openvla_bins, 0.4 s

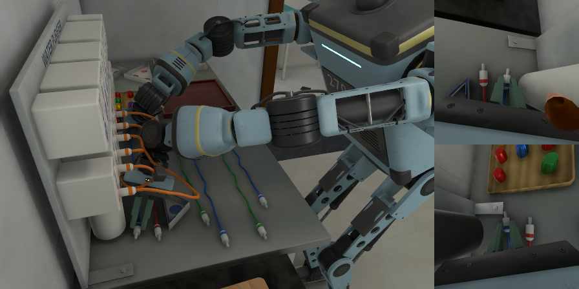R -290 -33 1085, -49 47 73, 82 -5 57, 13. L -182 183 766, -24 97 0, -96 -24 -15, 13. Base. Camera 1409, 1 -83 -56

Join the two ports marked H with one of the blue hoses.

128 124 126 128 128 128 0 128 124 125 128 128 128 0 128 128 128
